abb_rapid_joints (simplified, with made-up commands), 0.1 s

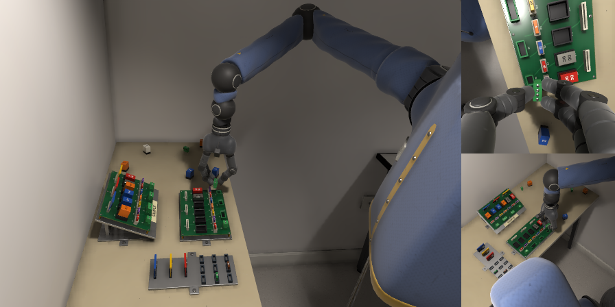R joints 105 46 -117 120 -70 -1 151, 656 -252 81, 3 1 -100, 98 19 3, 9, tips 0 -17 176, 15 14 178, -15 15 178. Torso joints 704. Base. Camera 312 746 748, 25 -84 -47, -94 -32 7
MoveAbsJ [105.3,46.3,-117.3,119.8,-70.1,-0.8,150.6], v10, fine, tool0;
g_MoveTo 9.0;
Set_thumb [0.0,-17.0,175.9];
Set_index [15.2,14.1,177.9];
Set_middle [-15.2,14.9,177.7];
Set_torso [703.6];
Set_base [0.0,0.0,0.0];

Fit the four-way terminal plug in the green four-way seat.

MoveAbsJ [104.8,42.2,-116.4,124.1,-69.7,-1.9,151.2], v400, fine, tool0;
g_MoveTo 0.0;
Set_thumb [0.0,-7.4,172.3];
Set_index [15.2,5.7,175.0];
Set_middle [-15.2,6.4,174.7];
Set_torso [702.3];
